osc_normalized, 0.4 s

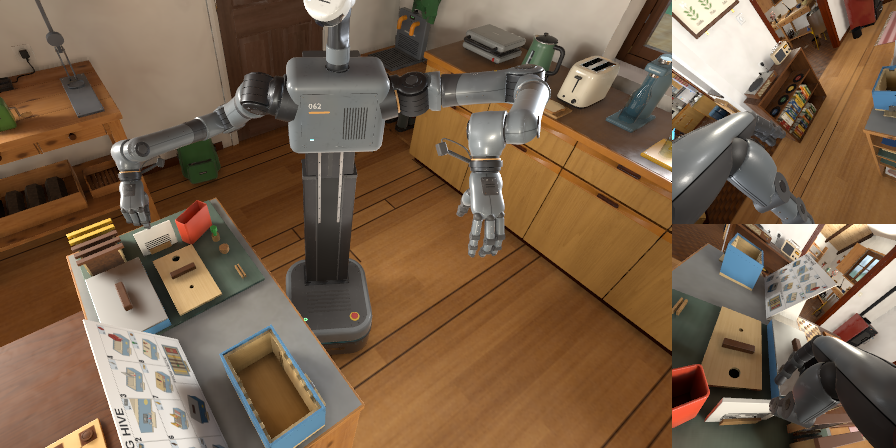R 198 -611 153, 5 2 -100, 100 4 5, 8, tips 17 30 124, 25 63 125, 6 44 75, -13 40 66. L 557 251 443, 0 0 -100, -100 0 0, 96, tips 17 13 122, 29 -106 123, 6 -107 125, -18 -107 121. Base. Camera 1123 -123 1088, -68 9 -73, 9 100 3

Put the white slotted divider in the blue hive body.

[-0.006, -0.002, -0.023, 0.000, 0.000, 0.000, 0.84, 0.000, 0.000, 0.000, 0.000, 0.000, 0.000, 0.000, 0.000, 0.000, 0.000, 0.000, 0.000, 0.000, 0.000, 0.000, 0.000, 0.000, 0.000, -1.00, 0.000, 0.000, 0.000, 0.000, 0.000, 0.000, 0.000, 0.000, 0.000, 0.000, 0.000, 0.000, 0.000, 0.000, 0.000]
